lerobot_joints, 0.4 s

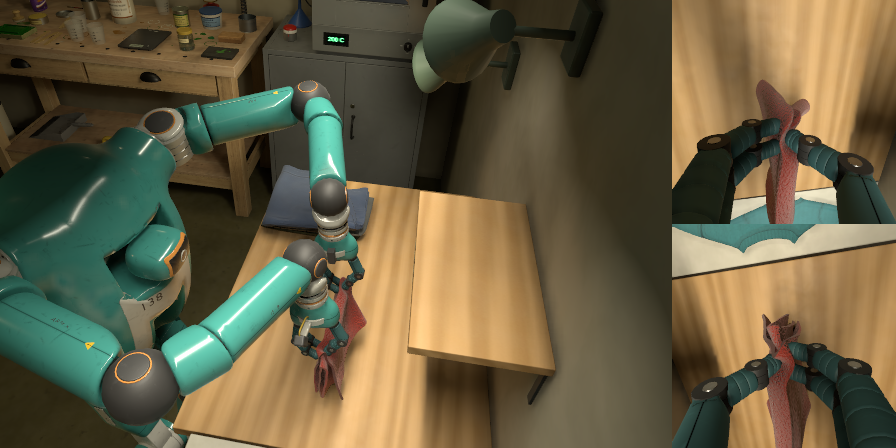R joints 94 31 -72 87 83 -88 -112, 482 8 972, 14 1 -99, -98 -13 -14, 3, tips 0 -11 143, 12 10 144, -12 8 144. L joints 92 62 -80 109 -91 79 75, 459 176 973, 14 1 -99, 98 14 14, 1, tips 0 9 143, 12 -10 145, -12 -9 145. Torso joints 486. Base. Camera 682 -506 1783, -25 71 -66, 93 35 3
{"right_j1.pos": 93.7, "right_j2.pos": 30.8, "right_j3.pos": -72.4, "right_j4.pos": 87.3, "right_j5.pos": 83.1, "right_j6.pos": -87.7, "right_j7.pos": -111.8, "right_grip.pos": 2, "right_thumb_x.pos": 0.0, "right_thumb_y.pos": -10.6, "right_thumb_z.pos": 142.6, "right_index_x.pos": 11.5, "right_index_y.pos": 9.9, "right_index_z.pos": 144.2, "right_middle_x.pos": -11.5, "right_middle_y.pos": 8.4, "right_middle_z.pos": 144.0, "left_j1.pos": 92.4, "left_j2.pos": 62.3, "left_j3.pos": -80.1, "left_j4.pos": 109.4, "left_j5.pos": -91.3, "left_j6.pos": 79.2, "left_j7.pos": 75.3, "left_grip.pos": 1, "left_thumb_x.pos": 0.0, "left_thumb_y.pos": 9.1, "left_thumb_z.pos": 143.0, "left_index_x.pos": 11.5, "left_index_y.pos": -9.8, "left_index_z.pos": 144.7, "left_middle_x.pos": -11.5, "left_middle_y.pos": -9.2, "left_middle_z.pos": 144.5, "t1.pos": 486.3, "forward.pos": 0.0, "left.pos": 0.0, "turn_left.pos": 0.0}

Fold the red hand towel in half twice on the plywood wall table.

{"right_j1.pos": 93.6, "right_j2.pos": 30.9, "right_j3.pos": -72.4, "right_j4.pos": 87.4, "right_j5.pos": 83.1, "right_j6.pos": -87.7, "right_j7.pos": -111.8, "right_grip.pos": 0, "right_thumb_x.pos": 0.0, "right_thumb_y.pos": 11.9, "right_thumb_z.pos": 129.6, "right_index_x.pos": 11.5, "right_index_y.pos": -7.4, "right_index_z.pos": 136.2, "right_middle_x.pos": -11.5, "right_middle_y.pos": -7.4, "right_middle_z.pos": 136.4, "left_j1.pos": 92.4, "left_j2.pos": 62.3, "left_j3.pos": -80.2, "left_j4.pos": 109.4, "left_j5.pos": -91.3, "left_j6.pos": 79.2, "left_j7.pos": 75.3, "left_grip.pos": 0, "left_thumb_x.pos": 0.0, "left_thumb_y.pos": -13.9, "left_thumb_z.pos": 129.6, "left_index_x.pos": 11.5, "left_index_y.pos": 7.5, "left_index_z.pos": 135.9, "left_middle_x.pos": -11.5, "left_middle_y.pos": 9.6, "left_middle_z.pos": 135.5, "t1.pos": 486.3, "forward.pos": -0.2, "left.pos": 0.0, "turn_left.pos": 0.0}
